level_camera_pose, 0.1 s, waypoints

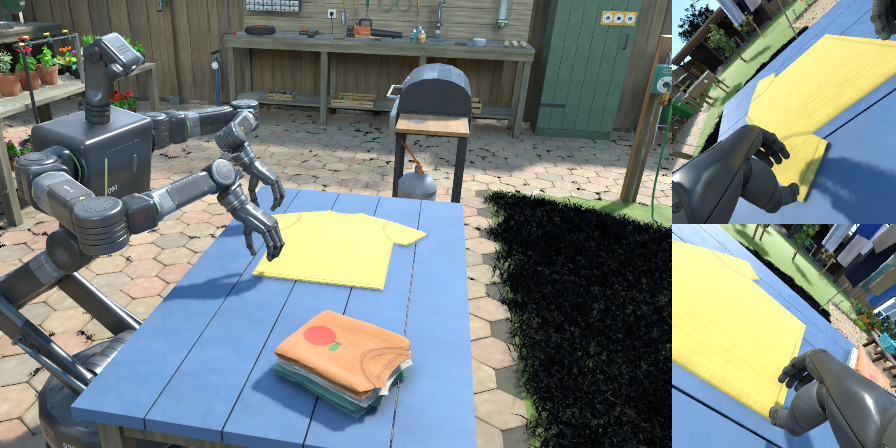R -168 654 1253, 0 100 0, 98 0 -18, 35, tips 15 22 124, 21 72 125, 4 72 125, -12 72 122, -27 74 109. L -198 654 1553, 0 100 0, -98 0 19, 36, tips 15 -21 124, 21 -72 125, 4 -72 125, -12 -73 122, -28 -75 109. Base. Camera 708, 1 42 91, 100 -2 0
R458664563500600500598500482035t500500500i500500500m500500500r500500500l500500500 L451664638500600500402500519036t500500500i500500500m500500500r500500500l500500500 B500500500

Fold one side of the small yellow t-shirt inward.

R458664563500600500598500482034l500501500 L451663638500600500402500519036
